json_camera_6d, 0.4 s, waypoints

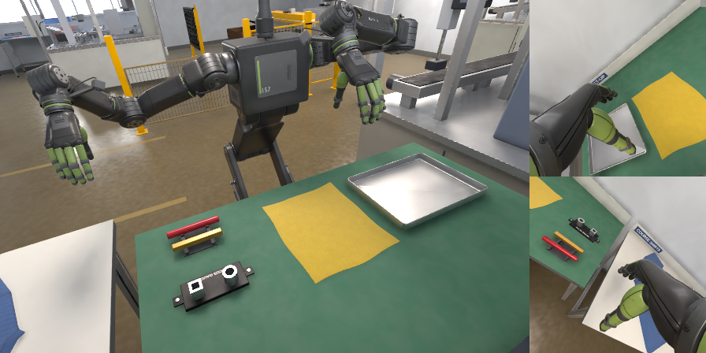R -453 -27 699, 7 82 57, 42 50 -76, 96, tips 15 -12 123, 21 106 124, 4 106 125, -13 107 122, -28 104 102. L 217 -164 683, 7 82 57, -42 -50 76, 96, tips 15 12 123, 21 -106 124, 4 -106 125, -13 -107 122, -28 -104 102. Base. Camera 571, -7 -82 -57
{"right": {"position": [-0.453, -0.027, 0.699], "rotation": [0.903, -0.297, 0.310, 0.423, 0.497, -0.758], "gripper": 0.096, "thumb": [0.015, -0.012, 0.123], "index": [0.021, 0.106, 0.124], "middle": [0.004, 0.106, 0.125], "ring": [-0.013, 0.107, 0.122], "little": [-0.028, 0.104, 0.102]}, "left": {"position": [0.217, -0.164, 0.683], "rotation": [-0.903, 0.297, -0.310, -0.423, -0.497, 0.758], "gripper": 0.096, "thumb": [0.015, 0.012, 0.123], "index": [0.021, -0.106, 0.124], "middle": [0.004, -0.106, 0.125], "ring": [-0.013, -0.107, 0.122], "little": [-0.028, -0.104, 0.102]}, "base": [0.000, 0.000, 0.000]}

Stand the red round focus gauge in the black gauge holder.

{"right": {"position": [-0.443, -0.024, 0.702], "rotation": [0.903, -0.297, 0.310, 0.423, 0.496, -0.759], "gripper": 0.090, "thumb": [0.015, -0.004, 0.124], "index": [0.021, 0.097, 0.125], "middle": [0.004, 0.097, 0.125], "ring": [-0.013, 0.098, 0.122], "little": [-0.028, 0.098, 0.106]}, "left": {"position": [0.216, -0.166, 0.684], "rotation": [-0.903, 0.296, -0.310, -0.423, -0.496, 0.758], "gripper": 0.096, "thumb": [0.015, 0.012, 0.123], "index": [0.021, -0.106, 0.124], "middle": [0.004, -0.106, 0.125], "ring": [-0.013, -0.107, 0.122], "little": [-0.028, -0.104, 0.102]}, "base": [0.000, 0.000, 0.000]}
